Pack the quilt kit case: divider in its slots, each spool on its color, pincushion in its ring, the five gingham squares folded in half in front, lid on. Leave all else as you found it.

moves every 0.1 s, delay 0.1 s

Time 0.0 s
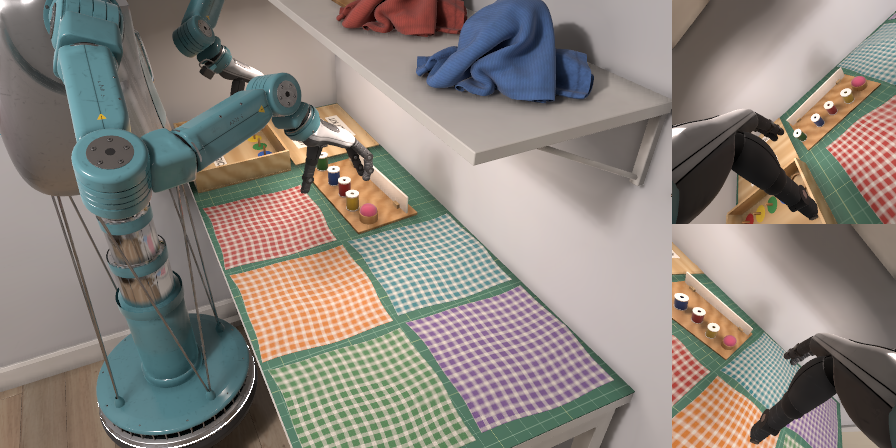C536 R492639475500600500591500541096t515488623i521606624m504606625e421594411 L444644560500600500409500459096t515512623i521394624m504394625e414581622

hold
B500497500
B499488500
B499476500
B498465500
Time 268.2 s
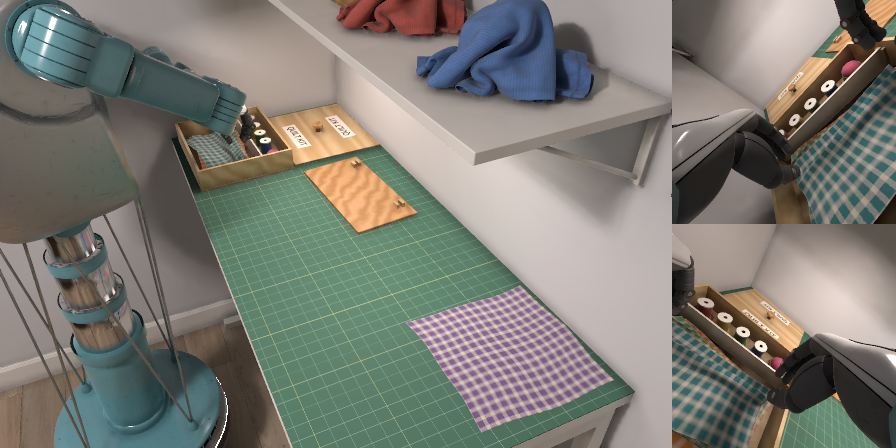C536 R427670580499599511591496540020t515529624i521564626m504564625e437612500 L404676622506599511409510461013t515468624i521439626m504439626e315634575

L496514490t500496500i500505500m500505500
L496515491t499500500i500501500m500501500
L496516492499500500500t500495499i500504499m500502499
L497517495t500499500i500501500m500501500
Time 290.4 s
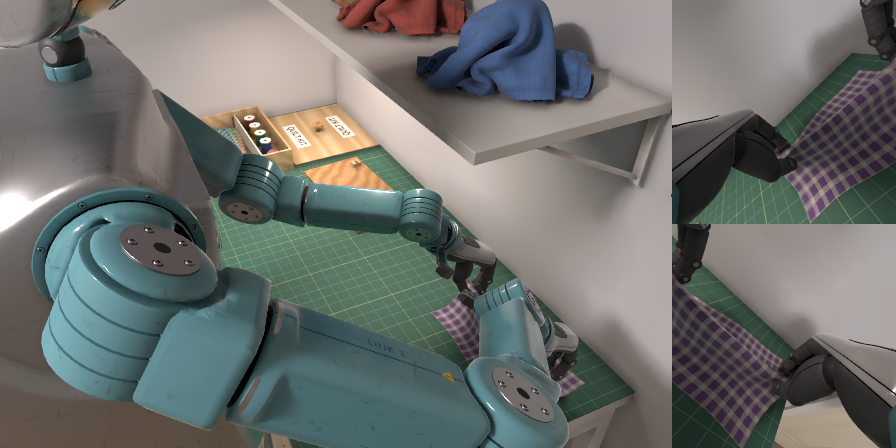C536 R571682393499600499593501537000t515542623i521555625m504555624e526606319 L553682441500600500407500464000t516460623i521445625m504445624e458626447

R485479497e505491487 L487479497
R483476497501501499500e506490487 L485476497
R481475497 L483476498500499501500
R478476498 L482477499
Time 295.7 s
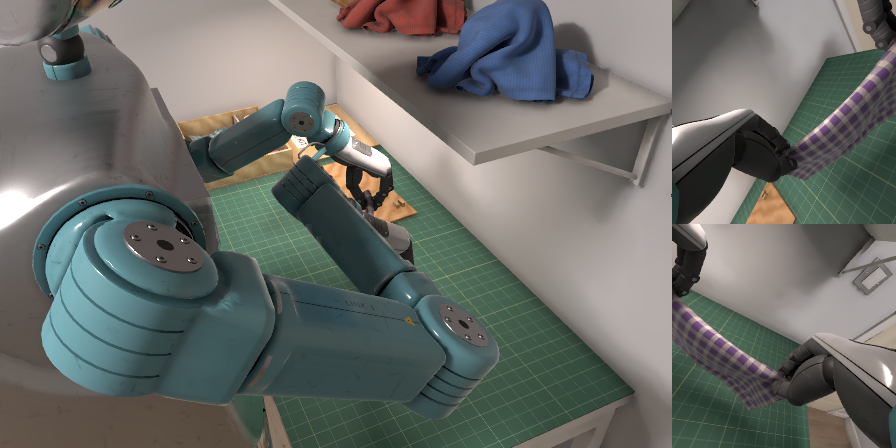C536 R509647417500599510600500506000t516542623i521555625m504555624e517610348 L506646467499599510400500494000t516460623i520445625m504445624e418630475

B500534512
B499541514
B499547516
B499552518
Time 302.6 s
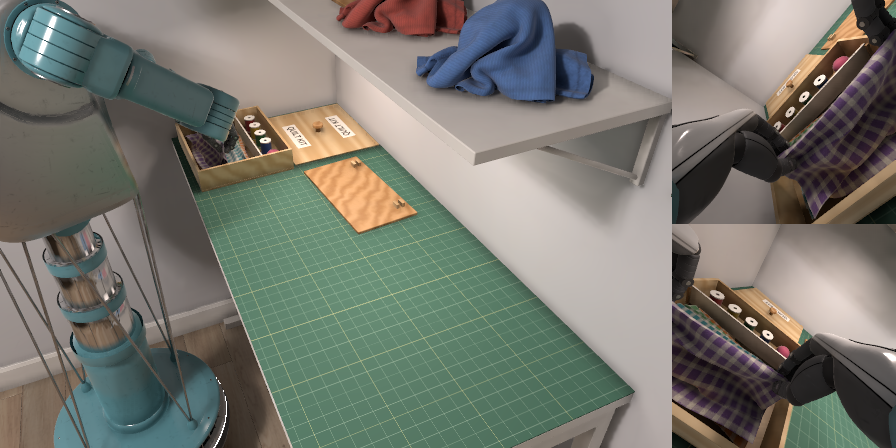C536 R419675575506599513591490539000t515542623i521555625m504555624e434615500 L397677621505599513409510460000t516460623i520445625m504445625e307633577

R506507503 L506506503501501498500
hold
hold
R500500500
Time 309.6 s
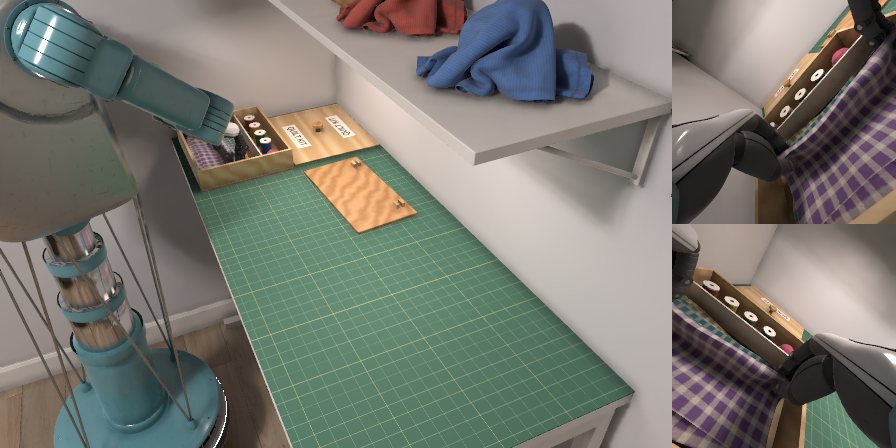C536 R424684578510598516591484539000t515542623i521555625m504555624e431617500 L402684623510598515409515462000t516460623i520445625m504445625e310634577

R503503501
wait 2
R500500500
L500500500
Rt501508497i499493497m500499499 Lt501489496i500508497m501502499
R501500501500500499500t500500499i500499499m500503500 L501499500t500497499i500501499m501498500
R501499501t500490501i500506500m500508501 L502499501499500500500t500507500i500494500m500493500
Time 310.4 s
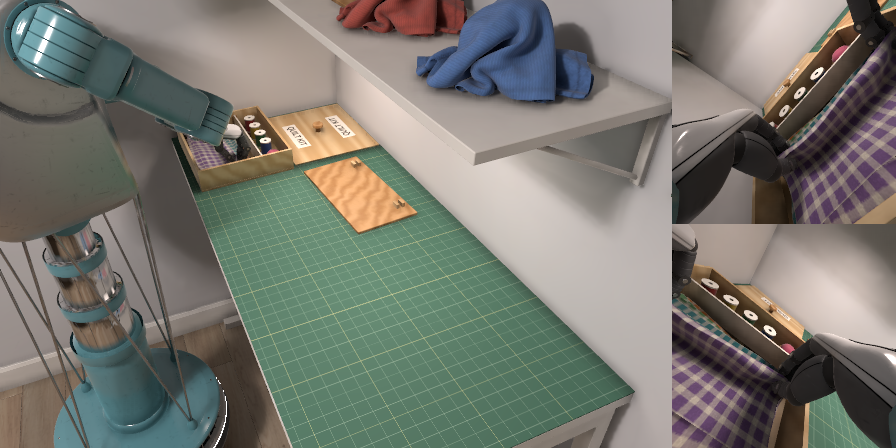C536 R425685578510598516591484539000t515542623i521555624m504555624e430617500 L402685623511598516409516462000t516460623i521445625m504445625e311634576

R501499501t500487502i500509501m500508501 L502499501t499511501i500491501m500492501
Rt500488502m500506501 L501499501t499512501i500491501m500493501
R501499501t500494501 L501499500500499500500t500506501i500495501
Li500499500m500499500
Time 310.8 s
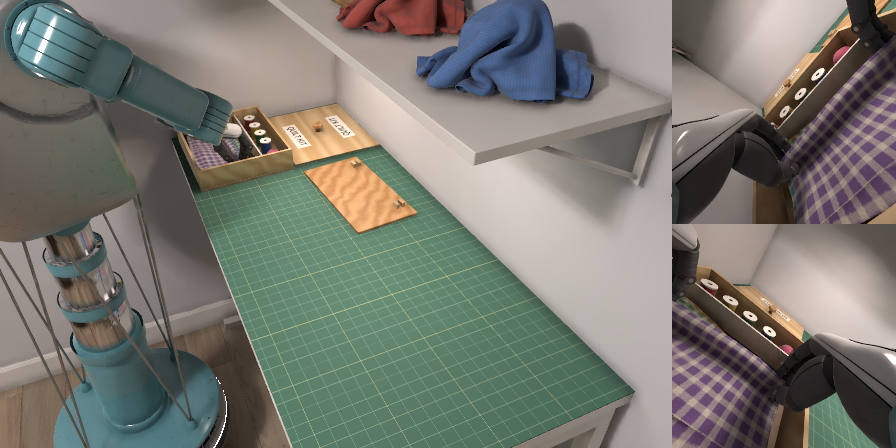C536 R425684578511598516591484539019t515530624i521564625m504564625e430617500 L403685623510598515409516462019t515470624i521436626m504436625e311634577

hold
hold
hold
R502498501499500500500 L502497501
R504495501 L504494503
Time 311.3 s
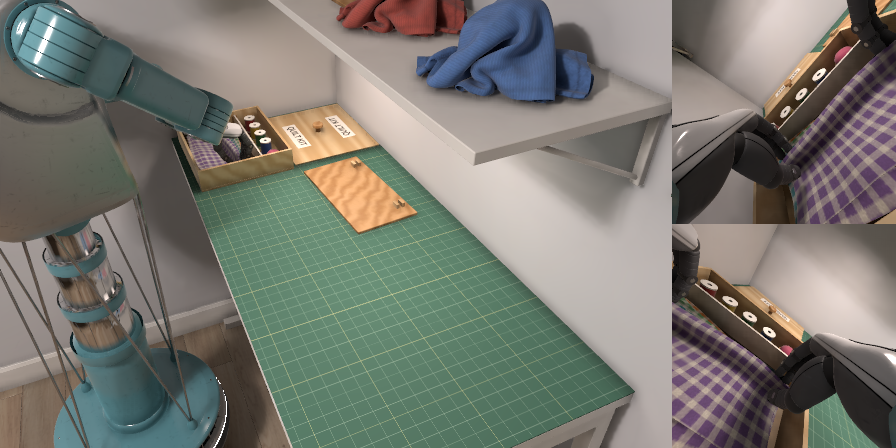C536 R425684578511598515591484539020t515529624i521564625m504564625e430617500 L403684623510598515409516461020t515471625i521436626m504436625e312634577

R505493502499500501500 L506492504
R505493502 L507492503
R505494502499500502500 L507492503499500501500
R505493503 L507493503499500502500
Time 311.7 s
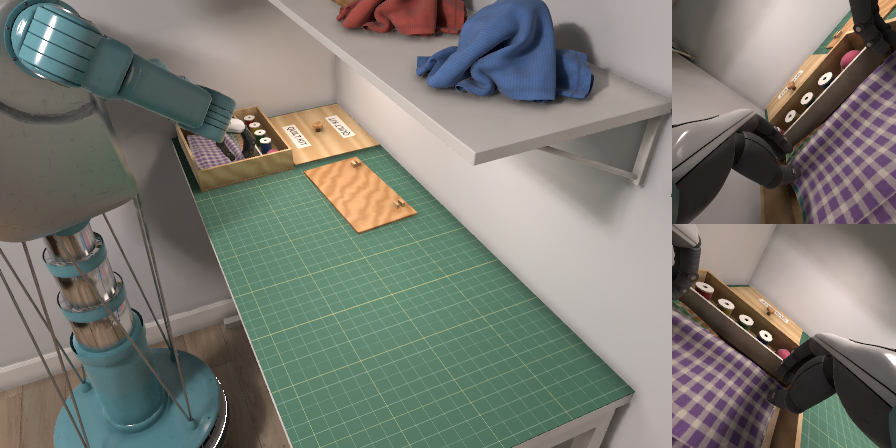C536 R427681579509599514591486539020t515529624i521564625m504564625e432615500 L406681625510598515409515461020t515471625i521436626m504436625e314633578

R506492503500500502500 L507493504
R505492503 L506493503499500502500
R505492502499500501500 L505491503
R503491502499500501500e506493503 L504491502
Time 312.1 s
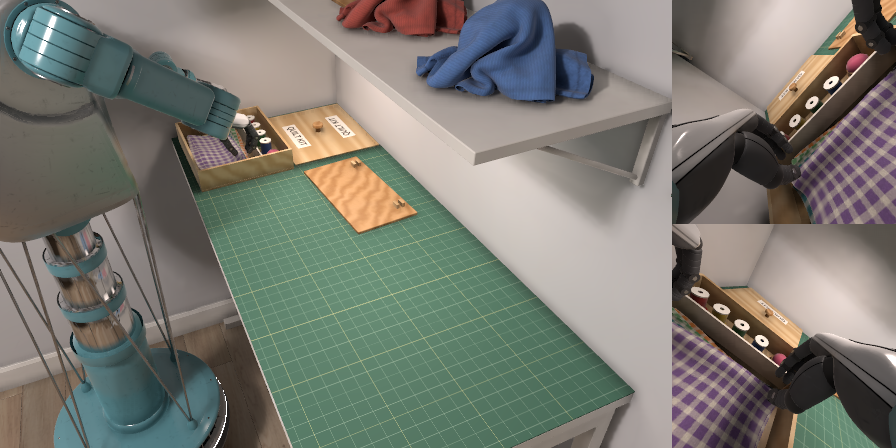C536 R430678580507599514591488539020t515529624i521564625m504564625e435614500 L409678626507599514409512461020t515471625i521436626m504436625e318632580

R503491501 L503490502500500501500
R502490501500500501500 L502490501
R501490500 L502490501
R501490501499500501500 L502490501499500501500
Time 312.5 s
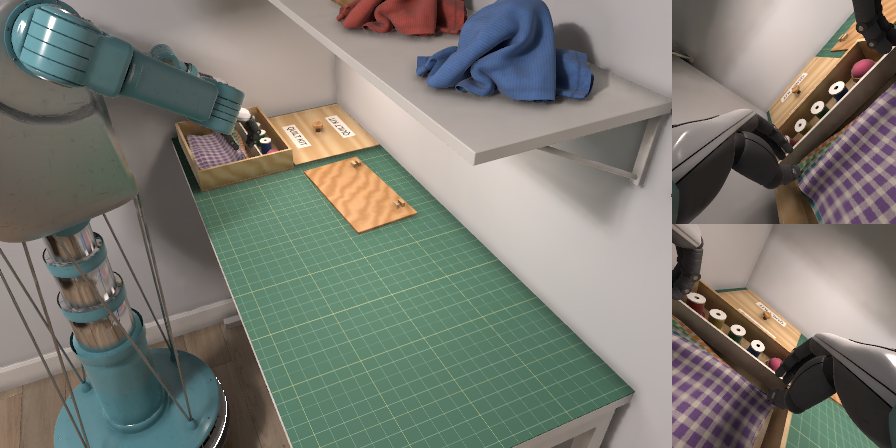C536 R430674580506599513591489539020t515529624i521564625m504564625e437612501 L410674626506599514409511461020t515471625i521436626m504436625e319631582

R501490501 L502490501
R501491501 L501491501
R501495500 L500494500
L500498500
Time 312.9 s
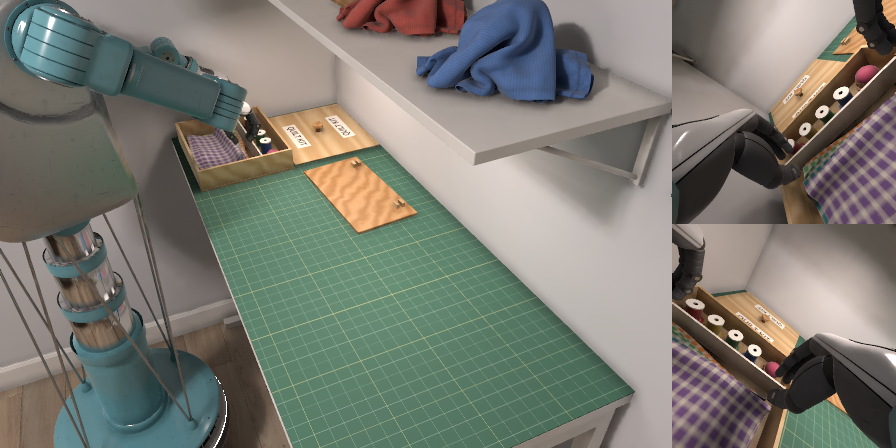C536 R431670581505599513592490539020t515529624i521564625m504564625e438610501 L410670627506599513409510461020t515471625i521436626m504436625e320630583

hold
R500500500
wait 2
B501499499
B507496490
B519489473
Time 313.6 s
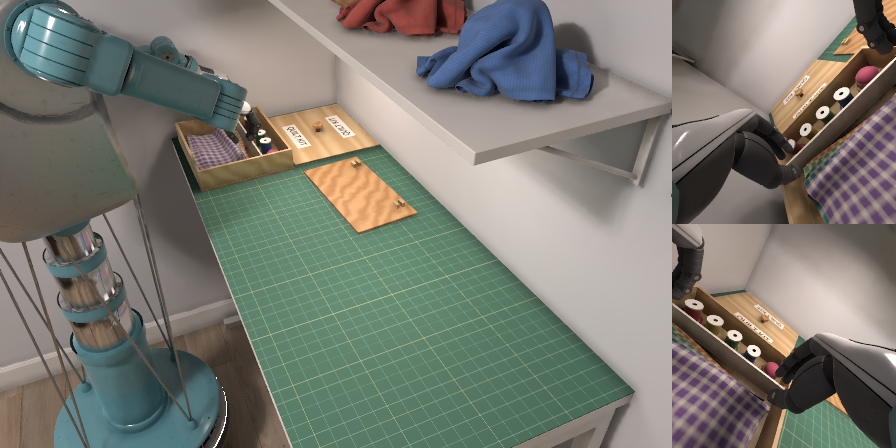C536 R431670580506599513592490539020t515529624i521564625m504564625e440610500 L411670627506599513408510461020t515471625i521436626m504436625e322630583

B531482456
B539477444
B542475440
B539477444
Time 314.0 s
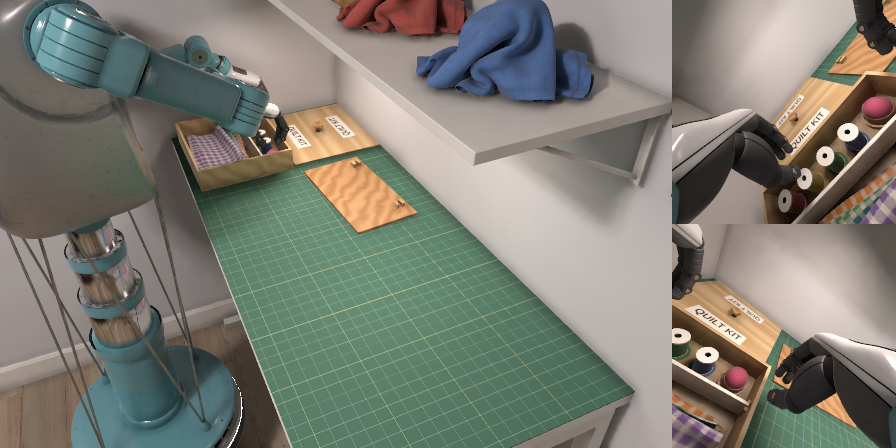C536 R459670571507599512596490525020t515529624i521564625m504564625e458610489 L446670620507599512404510474020t515471625i521436626m504436625e354630590

B532481454
R498499500 B521488470
hold
hold
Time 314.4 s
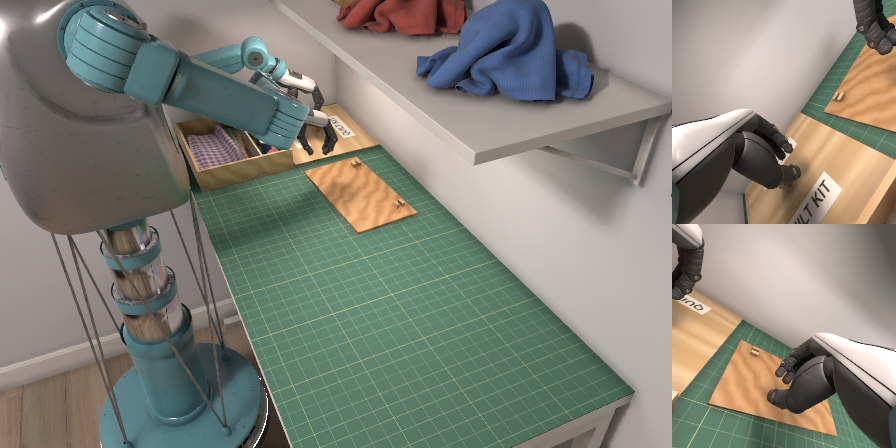C536 R483670560508599511599491514020t515529624i521564625m504564625e468610481 L475670610508599511401510486020t515471625i521436626m504436625e375630591

L497499501 B500500500
R496500498500498500500 L501502506499497500500t500505500i500495500m500494500
R495502495499495501500 L505505512498493501500t500511500i500489500m500489500
R488501494499493500500 L503505519497490502500t500516500i500484500m500484500
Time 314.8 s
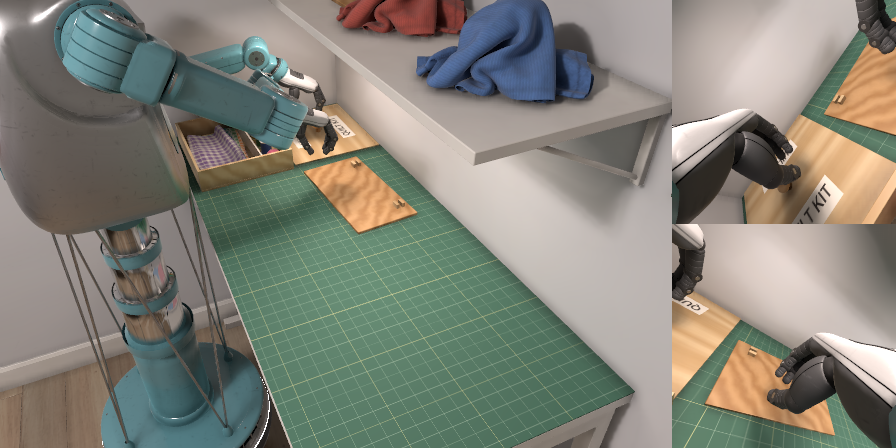C536 R481670560508599511598490516020t515529624i521564625m504564625e469611480 L475671612508599510402510483025t515473625i521433626m504433625e377630591

R482499494498492500500 L500505523496488502500
R483500492498491500500 L502507525496487501500
R485501492498491501500 L504507525496487501500
R484501492498491501500 L503507523496487502500
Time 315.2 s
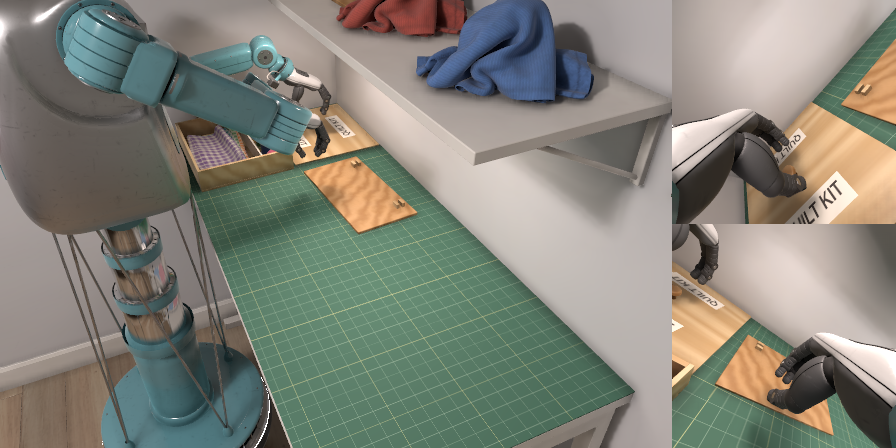C536 R474670557507599509596491528020t515529624i521564625m504564625e470611476 L476673621504600506406506466053t515487625i521419626m504419625e382628591

R481501492498490501500e505498494 L501507520497487502500
R479501491498489501500 L501508517497489501500
R478500490498488500500 L501510514498493501500
R476501489498487500500 L501512510499496500500
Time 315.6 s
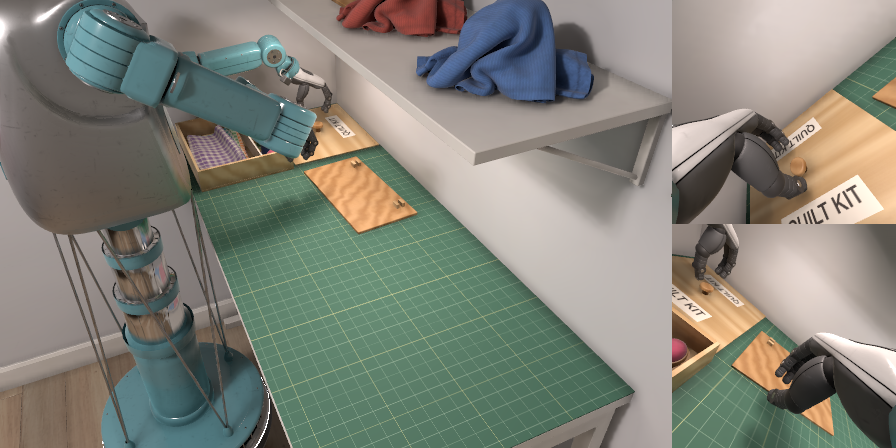C536 R466671554504600507591493542020t515529624i521564625m504564625e472611473 L477677629501600501413501451054t515488625i521419626m504419625e388625592

R474501489497486501500 L500513506500497500500
R474501488497486501500 L500512503500497500500
R474500488497486501500e504497496 L501512502
R474500489497486501500e504496497 L501512501500499500500
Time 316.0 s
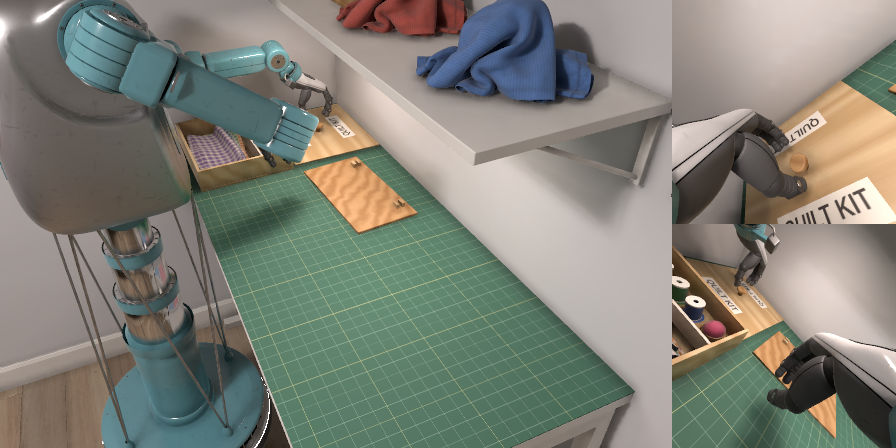C536 R455671549503600505580495559020t515529624i521564625m504564625e473611470 L477682631500600500415500447054t515488625i521419626m504419625e390624591

R475500489497486501500e503497498 L500511501
R476501489498487501500e502499498 L500509500
R479501490498488501500 L500508500
R483500493498491500500 L500507500
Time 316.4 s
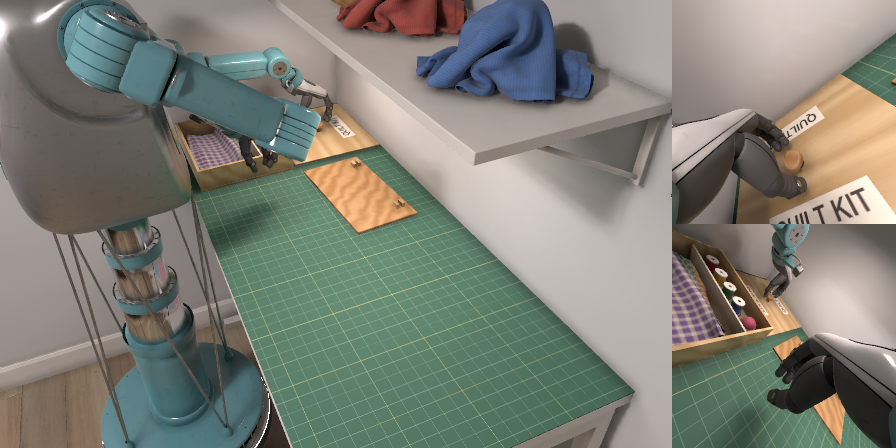C536 R444671545501600502567498574020t515529624i521564625m504564625e474611469 L477686631500600500416500446054t515488625i521419626m504419625e392624590

R488500495499494500500 L500505501
R493501498499496501500
R498501499
R500500500500500500500
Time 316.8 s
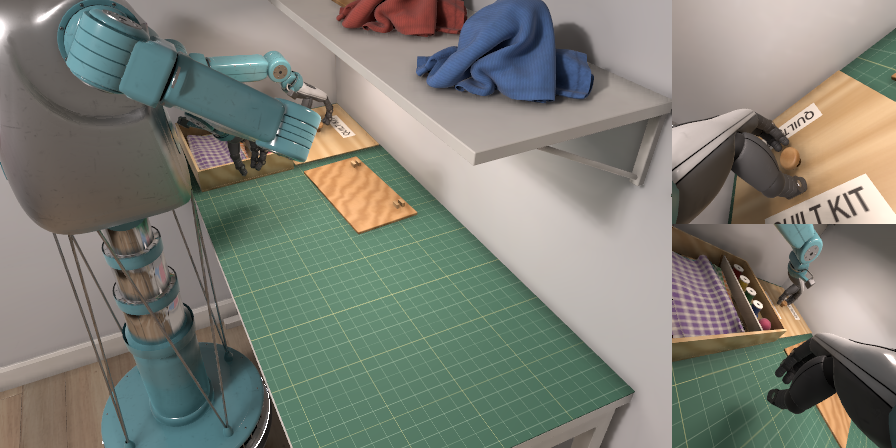C536 R440671543500600500560500580020t515529624i521564625m504564625e474611469 L477688632500600500416500446054t515488625i521419626m504419625e392624590

hold
hold
L501501499t500494500i500505500m500505500
hold
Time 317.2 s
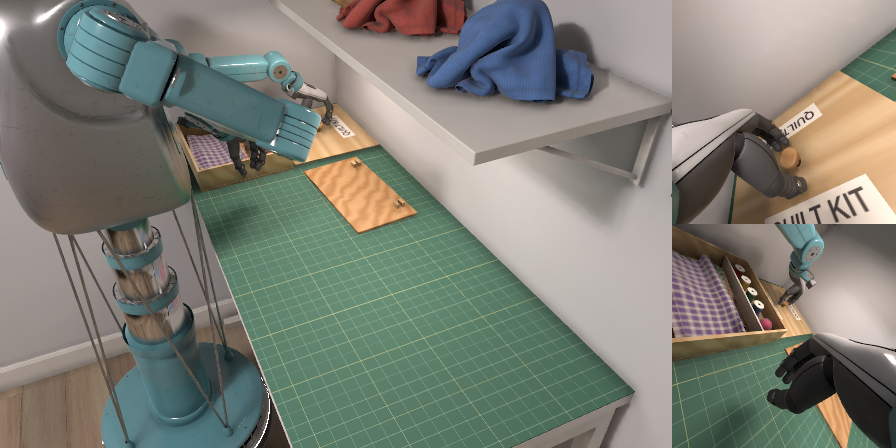C536 R440671543500600500561500580020t515529624i521564625m504564625e474611469 L477688632500600500416500446053t515488625i521419626m504419625e392624590

L502500499i500505500m500505500
L502500500t500495500i500506500m500505500
Li500506500m500505500
Lt500496500i500506500m500505500
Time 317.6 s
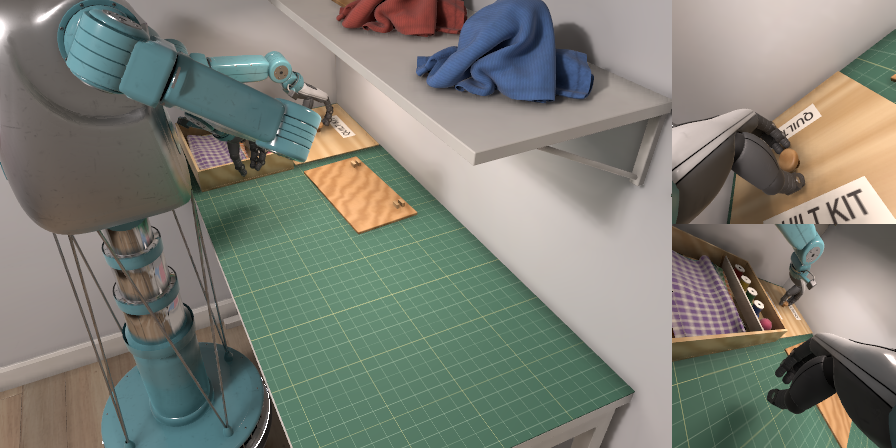C536 R440671543500600500561500580020t515529624i521564625m504564625e474611469 L478688631500600500416500446040t515481625i521426626m504426625e393623590

Lt500496500i500506500m500505500
Lt500495500i500506500m500505500
Lt500495500i500502500m500505500
Lt500495500m500505500
